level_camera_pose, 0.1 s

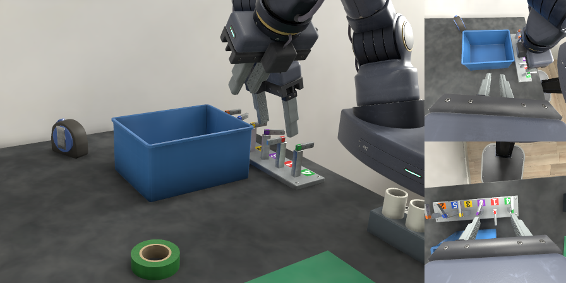R 127 271 825, 22 96 14, 55 0 -84, 70. L 53 166 680, -25 79 56, 92 0 40, 19. Camera 1222, 1 35 94, 100 -4 0
R532568456522596514555500416070 L513542420475579556592500540019

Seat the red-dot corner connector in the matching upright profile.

done
